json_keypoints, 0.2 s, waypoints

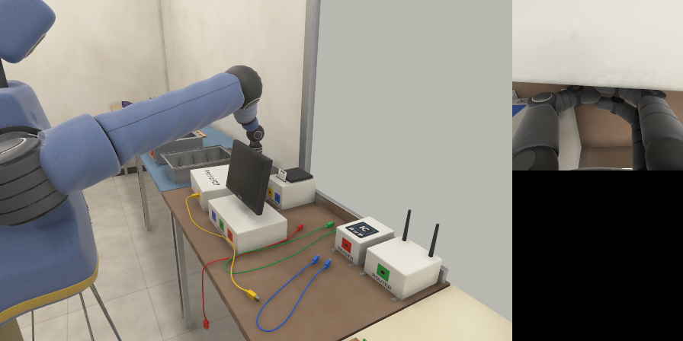R 856 233 27, 1 0 -100, 17 99 0, 0, tips 0 -7 155, 15 5 158, -15 5 157. Base. Camera 159 -929 658, 48 80 -37, 86 -52 0
{"arm": {"points": [855.5, 233.5, 146.5, 854.6, 223.5, 26.5, 858.0, 243.3, 26.5], "thumb": [0.0, -7.4, 154.6], "index": [15.2, 5.3, 157.6], "middle": [-15.2, 5.3, 157.4]}, "base": [0.0, 0.0, 0.000]}

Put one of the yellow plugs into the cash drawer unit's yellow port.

{"arm": {"points": [848.5, 234.8, 147.2, 847.6, 224.9, 27.2, 850.9, 244.6, 27.2], "thumb": [0.0, -11.9, 157.2], "index": [15.2, 8.9, 159.3], "middle": [-15.2, 8.9, 159.1]}, "base": [0.0, 0.1, 0.000]}
